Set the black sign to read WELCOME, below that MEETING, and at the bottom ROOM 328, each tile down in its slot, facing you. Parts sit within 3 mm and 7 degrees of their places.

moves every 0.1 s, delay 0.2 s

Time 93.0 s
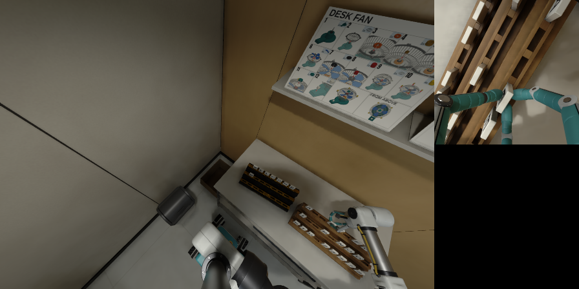C556 R671745275500600500567500574013t500488700i511507700m489507700e633667191

R499497500t500528488i474481485m527480485
R499489500i477481487m522480487
R498479500t500526489i477480486m521479487
R496467502i478479487
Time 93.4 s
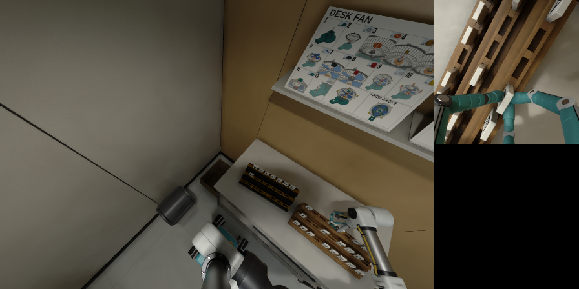C556 R670745275500600500567500574004t500490698i505506697m496506697e633667191

R492459505500499500500t500525489m520478487
R482459514
R469466523i480479487m519478487
R455478534500498500500
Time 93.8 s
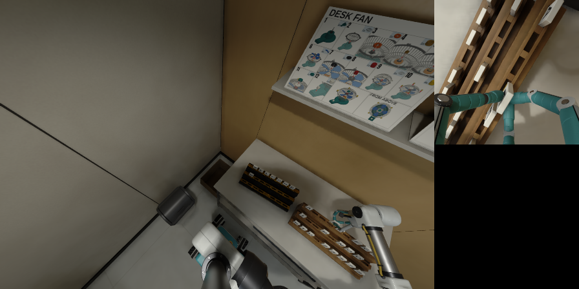C556 R669734276500600500567500574003t500490698i505506697m496506697e633664191

R446487541t500527489i480478487m520478487e504500526
R441495544500497500500t500528488i473482484m527482484e504501532
R440500545
R440504545500497501500
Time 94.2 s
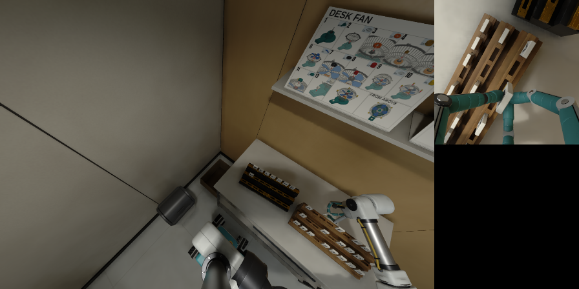C556 R656726287500600500566499575003t500489699i505505697m496505697e635664198

R440505545
R440507545500498501500
R440507545500498500500t500526489m526480485e495508547
R441507545500497500500e493506548
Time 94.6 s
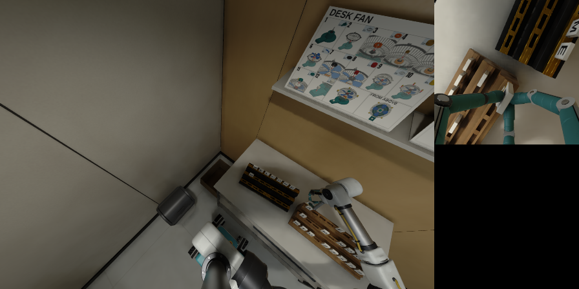C556 R635727303500600500563500577003t500490698i504506697m496506697e635665212

R441507545501497500500
R441507545
R440507544501498500500
R440508544500498500500
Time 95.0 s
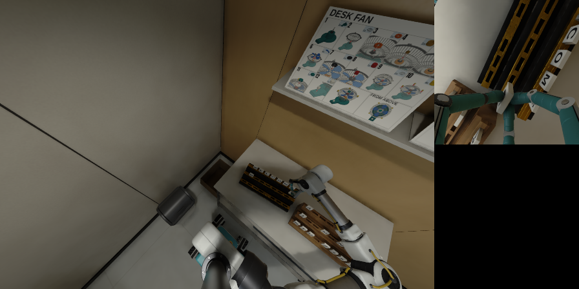C556 R612731321500600500561500579003t500490698i504506697m496506697e632669235

R441510544500497500500
R442513544i474481485e472508553
R444518542501498500500e470508549
R451523537501498500500
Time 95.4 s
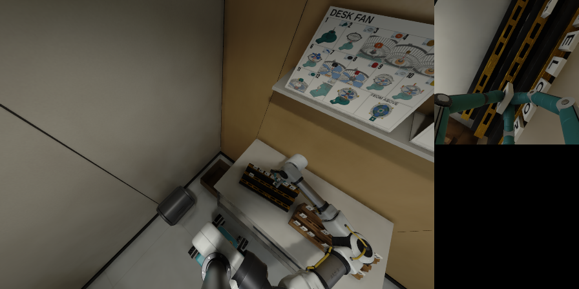C556 R594734335500600500559500581003t500490698i504506697m496506697e626672251

R460527529501498500500
R475527518
R487523509
R495514502
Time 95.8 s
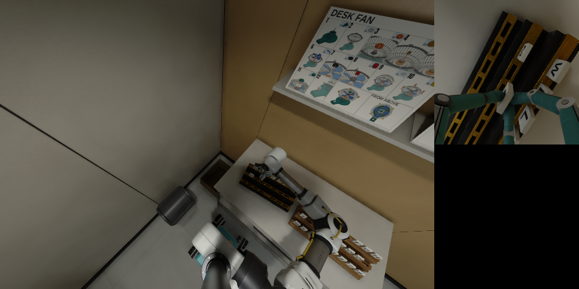C556 R575743350500600500557500582003t500490698i504506697m496506697e614677268

R498506500
hold
hold
hold
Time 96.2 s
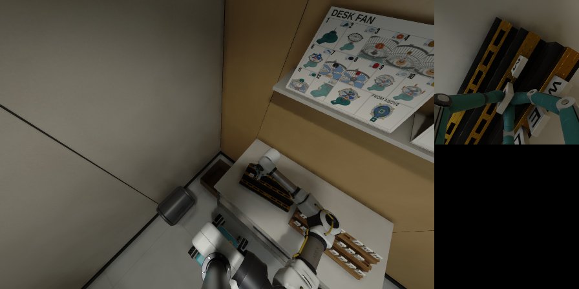C556 R574748351500600500556500583003t500490698i504506697m496506697e613679268

R498500499
R498502499499500500500i475481485m525480485
R497504499498499501500
R497505500
R497505500
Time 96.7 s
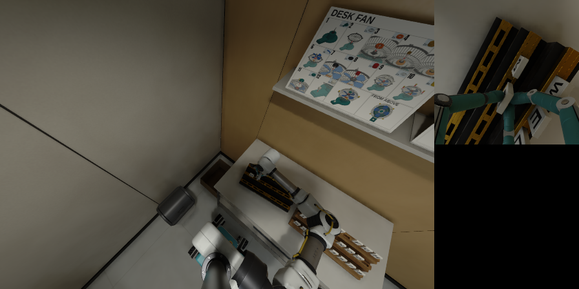C556 R573749351500600500556500583003t500490698i504506697m496506697e613679268

R498505500499500500500
R498505500
R498505500
R499505500i474480484m525479484
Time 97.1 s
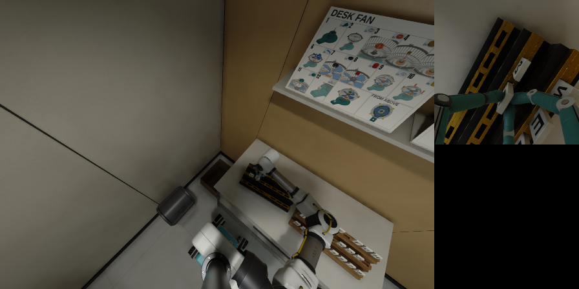C556 R573751351499600498556502583003t500490698i504506697m496506697e612680269

R499505500
R499505500
R499504500
R498504500
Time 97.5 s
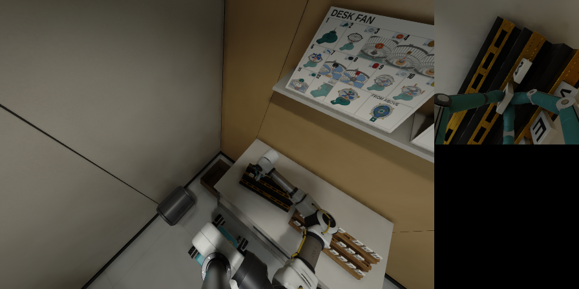C556 R573754351499600498556503583003t500490698i504506697m496506697e612681269

hold
R498501499
hold
hold
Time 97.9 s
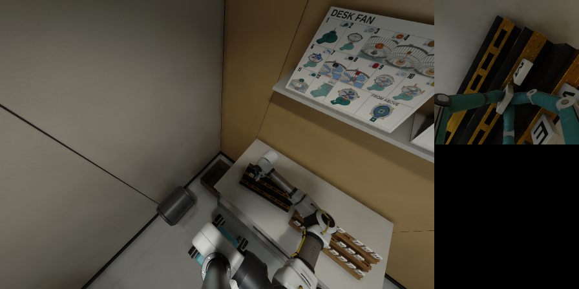C556 R573755351499600498556502583003t500490698i504506697m496506697e612682269

hold
Rt500515494i485488492m515488492
R499498500t500501500i499499500m501499500
Rt500499500i501500500m499500500
Rt500499500i501501500m499501500
Rt500499499i501501499m499501499
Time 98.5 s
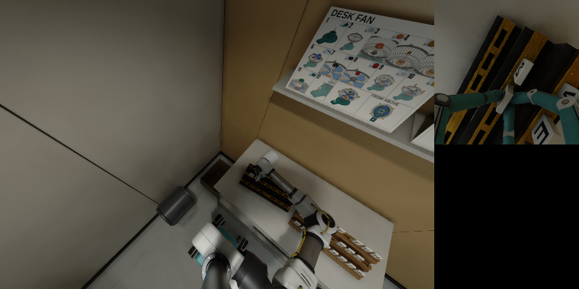C556 R573755351499600498556502583006t500489699i505507698m495507698e612682269

R498496500t500498500i502501500m498501500
R498487500t500492500i509503501m491503501
R499477499t500485501i515506502m485506502
R506469494t500484501i518507502m482507502
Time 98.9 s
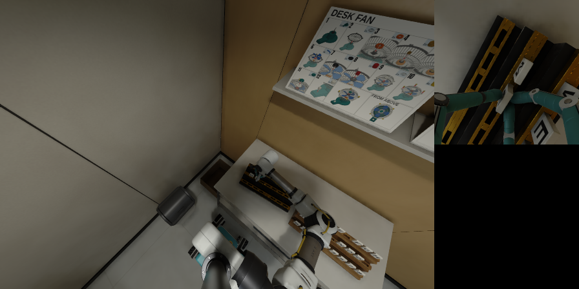C556 R573754351499600498556502583010t500486699i507508697m493508697e612682269

R515467487501501499500e517482487
R530470475t500496500m492503500
R543474465502502499500m497501500
R552480458501502500500i501501500
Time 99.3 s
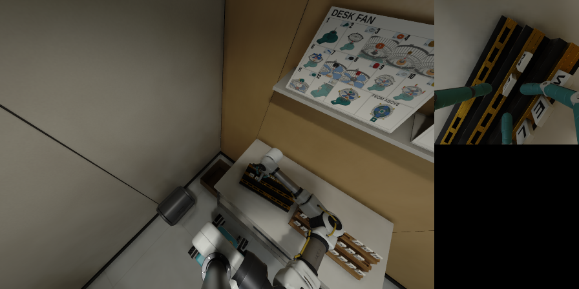C556 R576744348499600499556501583047t500469700i525515700m475515699e615678267

R556484455501503500500
R557488454
R557491454499502500500e523491444
R557492454499502500500e519490445
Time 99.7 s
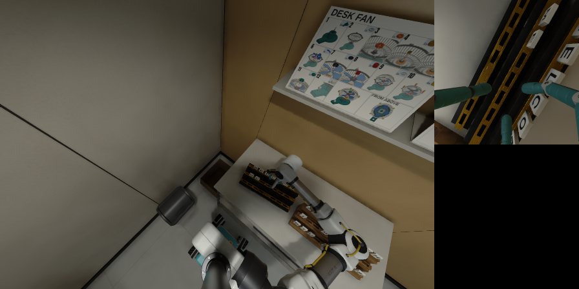C556 R595737333500600501558499581049t500469699i527516700m473516699e626674250

R557492455499502499500e516488445
R556492455499502499500
R557491455500503500500
R557491454500503500500
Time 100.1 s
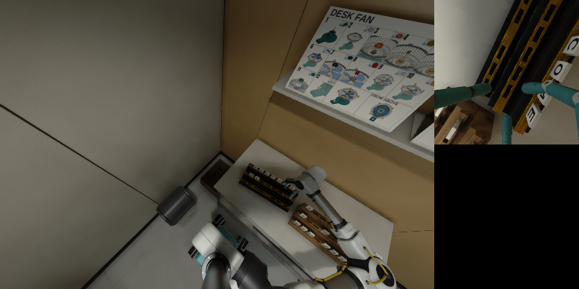C556 R616735317500600501560500580049t500469699i527516700m473516699e633670229

R557492454
R557492454499502499500
R557492454499502499500e499490457
R557493454499503499500e498489462
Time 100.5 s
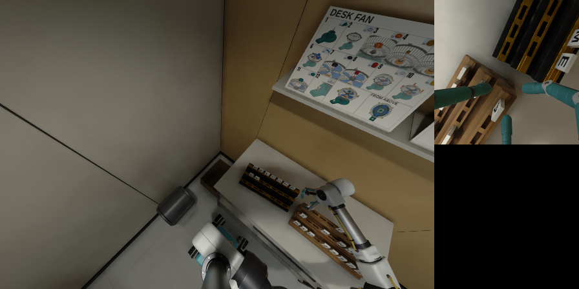C556 R640732298500600501563500578049t500469699i527516700m473516699e635667207

R557493455e497490466
R557495455500502500500e496493469
R556498455500502500500e496494474
R551503458500502500500
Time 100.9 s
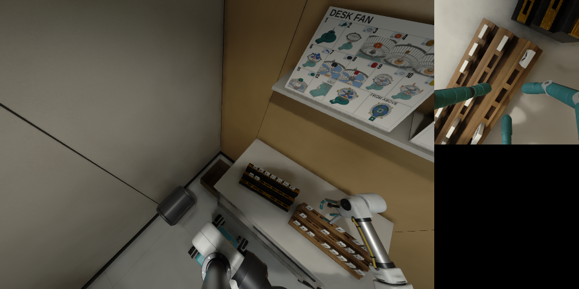C556 R661730282500600500565500576049t500469699i527516700m473516699e634663194

R543508465500502499500
R530514476
R517515486
R507510493
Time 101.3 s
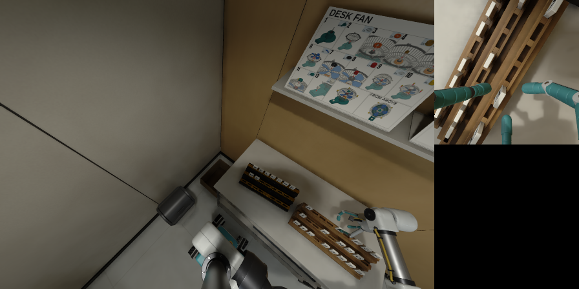C556 R676732270499600501567500574049t500469699i527516700m473516699e633662188

R501504498
hold
hold
hold
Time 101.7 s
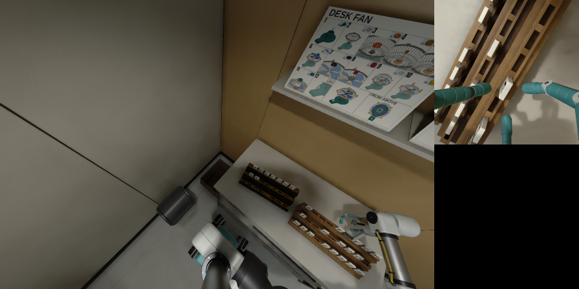C556 R679736267500600501567500574049t500469699i527516700m473516699e632663187

hold
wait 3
R497506501t500505500i495497500m505497500
R496515501t500511500i490494500m509494500
R496520501t500512500i490494500m510494500
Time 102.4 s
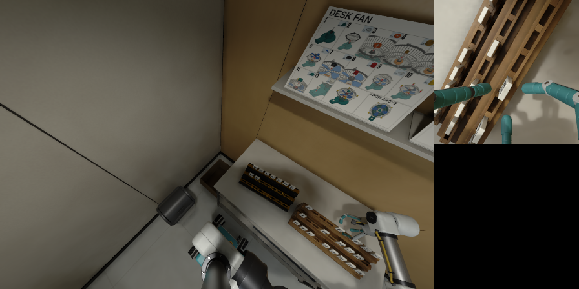C556 R679736267500600500567500574049t500469699i527516700m473516699e632664187

R498519500t500512500i490494500m510494500
R498514500t500512500i490494500m510494500
R498508500t500504499i495497499m505497499
Rt500513495i482490493m517490493
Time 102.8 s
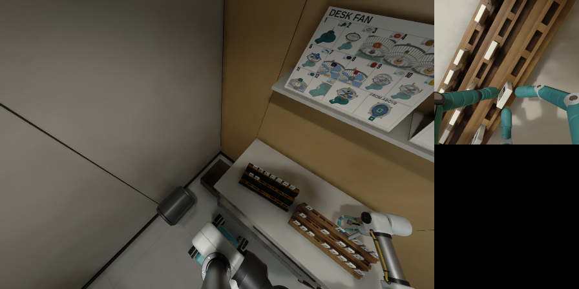C556 R679742268500600500567500574024t500482699i516510700m484509699e632666187

Rt500523489i472483485m528483485
Rt500530486i466479481m534480481
Rt500530487i474480484m528480484
Ri475478484m527479484
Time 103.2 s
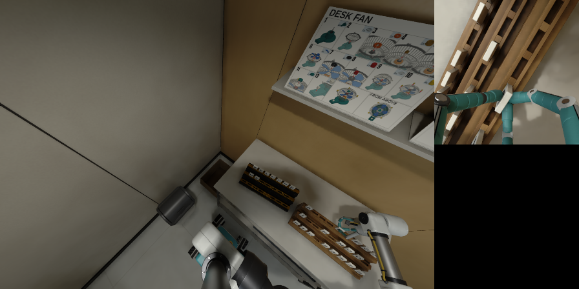C556 R679745268500600500567500574004t500489698i504505697m495505697e632666188

R499497500m527478484
R499489500t500528488i476477484
R498479500m526477483
R496467502
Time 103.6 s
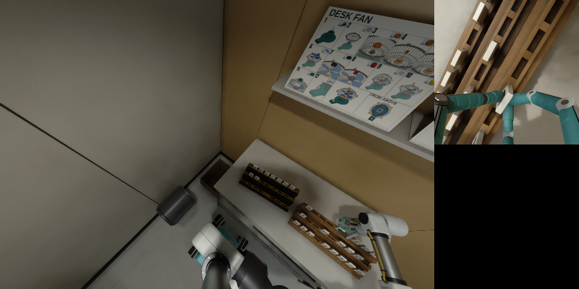C556 R679745268500600500567500574003t500490697i503506697m495505697e632666187

R492459505t500528488i476476484m525477484
R481459514
R468466524499499500500i477476485m525476484e503491510
R454476535499498500500e504494516
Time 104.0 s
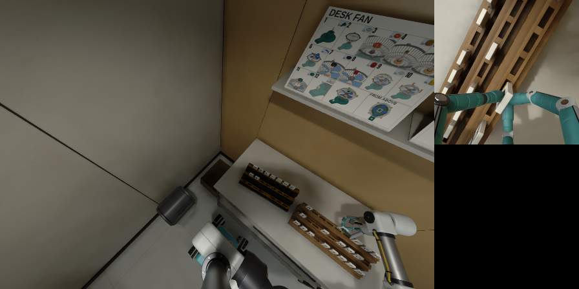C556 R678735268500600501567499574003t500489697i503505697m495505697e632664187

R446485542
R441494546500497501500i479475485m524476484
R441499546
R440503546500497500500
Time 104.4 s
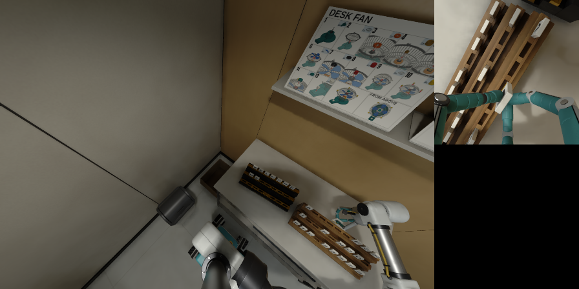C556 R664726279500600500566500575003t500489697i503505697m495504697e634661193

R440505546500498500500i480475486m523476485e502507537
R440506546500498500500e501505541
R441505546500498501500
R441505546501497501500t500530487i481475486m522476485
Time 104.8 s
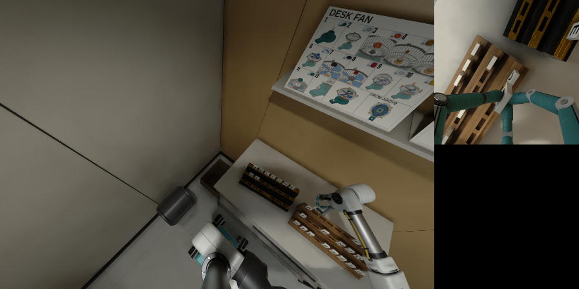C556 R643726296500600500563500577003t500489698i503504697m495504697e635664206

R440505546
R440506546501498500500
R440506546500498500500i482475486m521476485
R441507546500497500500e485506553
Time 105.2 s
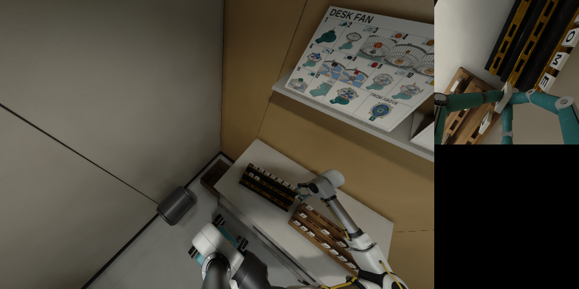C556 R623729313500600500561500579003t500488698i504504697m495504697e635667223

R441510545i483475487m520475486
R442515545501498500500
R444520543501498500500
R453527536501498500500
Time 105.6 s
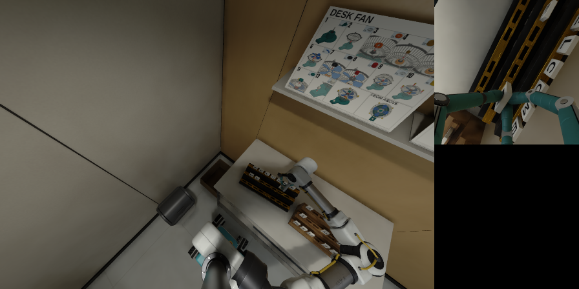C556 R602732329500600500559500581003t500488698i504504697m495504697e629669243

R464531528501498500500i484474487m519475486
R478531516
R489525508
R496515501i485474488m517475487
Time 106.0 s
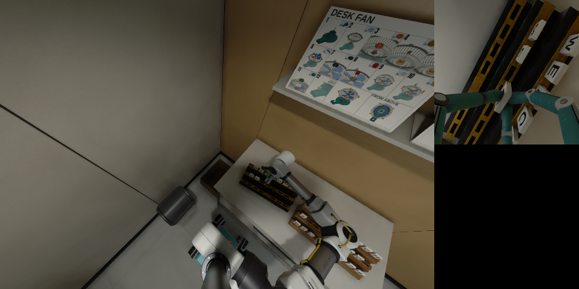C556 R584743344500600500556500583003t500488698i504503697m495503697e620677260

R498506499
hold
Ri487474488m517475487
hold
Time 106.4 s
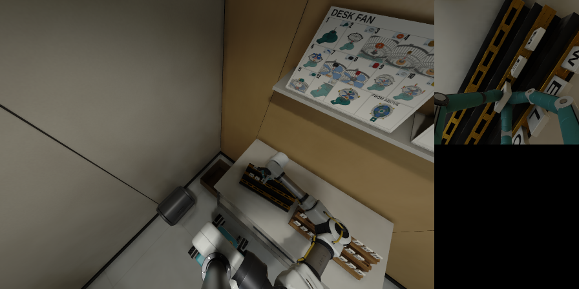C556 R583748345500600500556500583003t500487698i504503697m495503697e619679260

hold
R499499500
hold
R500500500
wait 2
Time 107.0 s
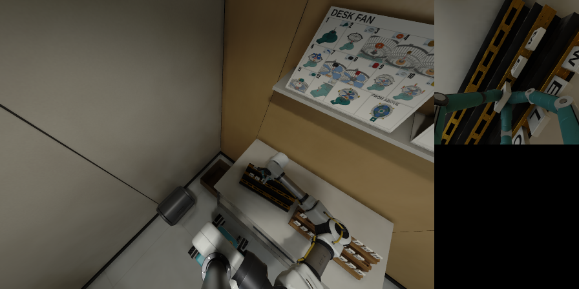C556 R583748345500600501556500583003t500487698i504503697m495503697e619679260

Rt500532486m516475487
hold
hold
R498500501500499500500
R497501502500498500500
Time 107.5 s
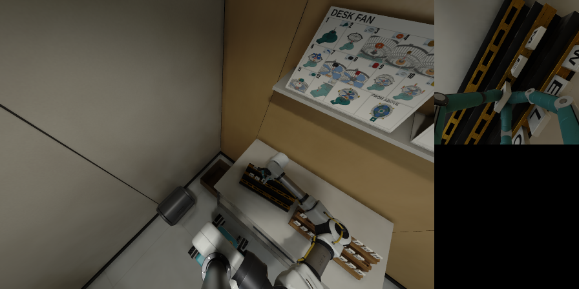C556 R583748345500600501556500583003t500487698i504503697m495502697e619679260

R497503503499497501500
R498504502
R499505501500499500500
R499505500
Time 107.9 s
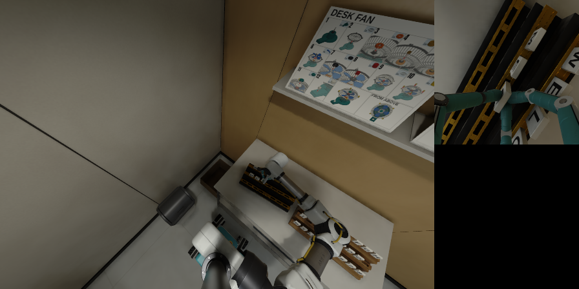C556 R583749345499600500555500584003t500487698i504503697m495502697e619679261

R498505500
R498505500e501499499
R498505500
R499504500i488475489
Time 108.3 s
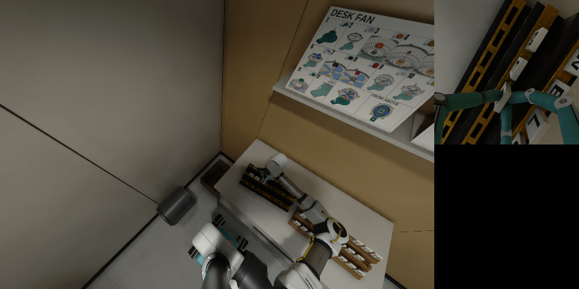C556 R583751346499600500554500584003t500487698i504503697m495502697e618680261

R499505500
R499505500
R499504500
R499502500
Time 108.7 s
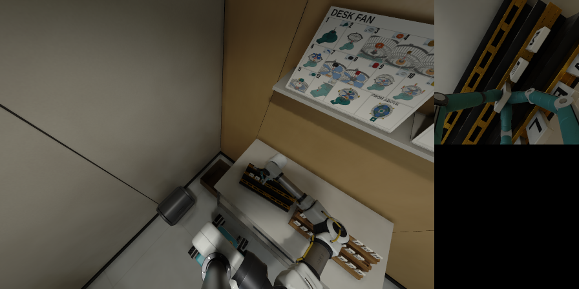C556 R583754346499600500554500584003t500487698i504503697m495502697e618681261

hold
hold
R499499500t500520492i492485494m512488493
Rt500504499i499497499m502497499
Rt500499500i501500500m499500500
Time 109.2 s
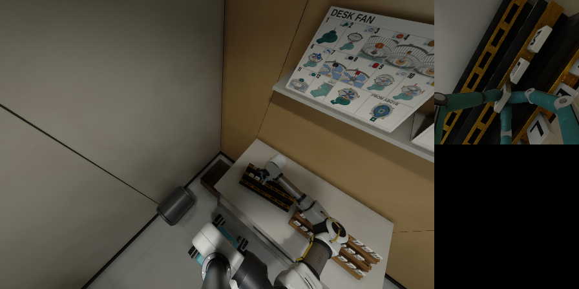C556 R583755346499600500554500584003t500487698i504502697m495502697e618681261

Rt500499500i501501500m498501500
R498498500t500499500i502501500m498501500
R498496500t500499500i502501500m498501500
R498487500t500492500i512506501m489506501
R499475499t500483501i518509502m484509502
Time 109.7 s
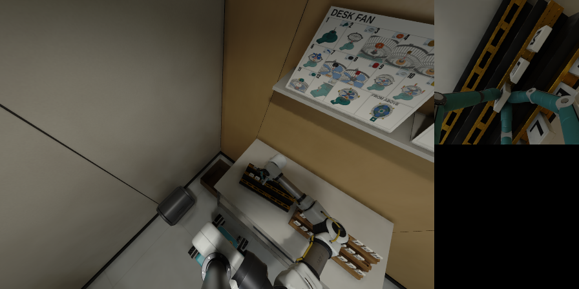C556 R583754346499600500554500584008t500484698i506504697m493504697e618681261

R503463494t500484501i518510502m483510502
R508458487t500492501
R518463473500502499500t500500501
R527473461500503499500t500502500i502501500
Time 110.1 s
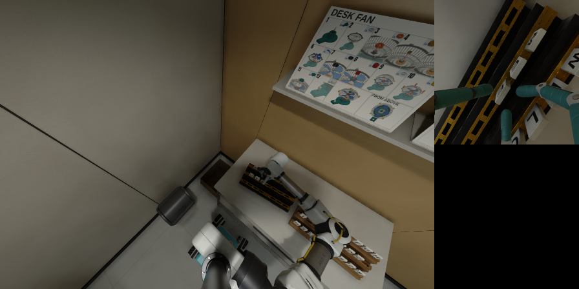C556 R584745344499600500554500584046t500467699i524514699m476513699e621676259

R536487449499504500500m499501500e527493447
R541497442499504500500e526495439
R543503439499504500500e523497433
R543506438499504500500e519498429
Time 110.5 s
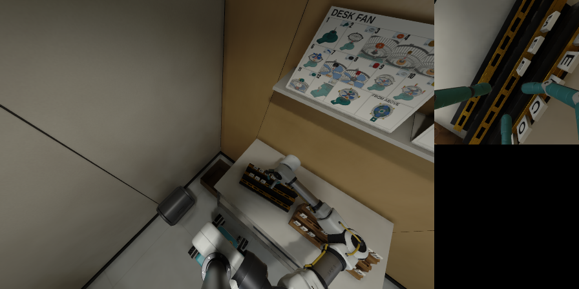C556 R592737333500600501556499583049t500469699i527515699m474515699e627673247

R543507438499504500500
R543508438499504500500
R543508439500503500500
R543509439500503500500
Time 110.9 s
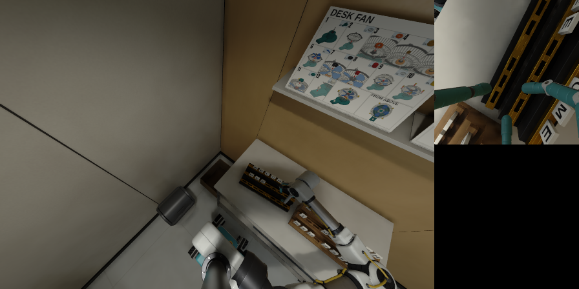C556 R608739311500600501561500580049t500469699i527516699m473516699e634672223

R543512440499504500500
R541516441499504499500e492489438
R536522448499504499500
R530526457
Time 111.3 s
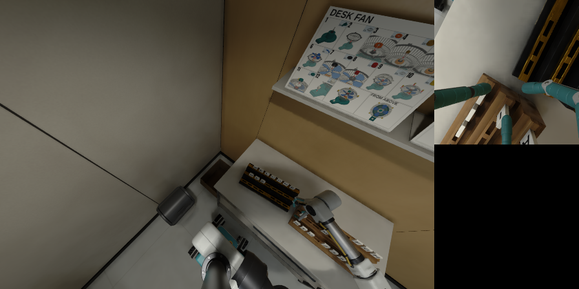C556 R624743289499600501564500577049t500469699i527516699m473516699e634671197

R520526472500502500500
R511523485
R503514494
hold
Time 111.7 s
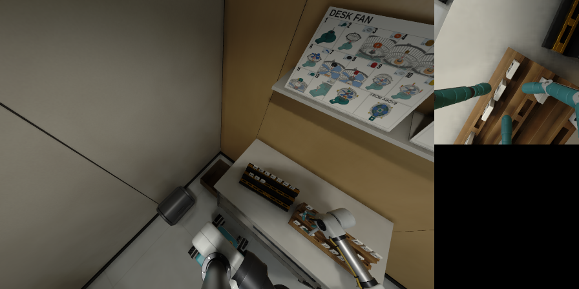C556 R636752273500600500567500574049t500469699i527516699m473516699e631669182

hold
hold
R498507500t500502500i498499500m502499500
R497515500t500508500i493496500m507496500
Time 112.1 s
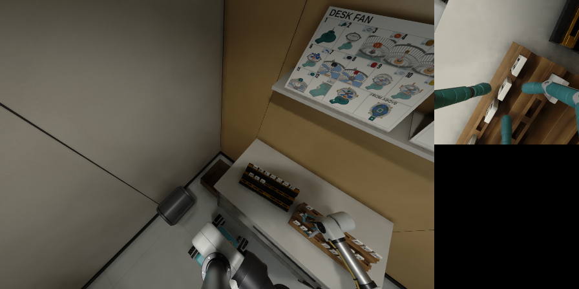C556 R637756271500600500567500574049t500469699i527516699m473516699e630669181

R497521500t500512500i490494500m510494500
R497520500t500512500i490494500m510494500
R498514501t500512500i490494500m510494500
R498508500t500510500i490494500m510494500
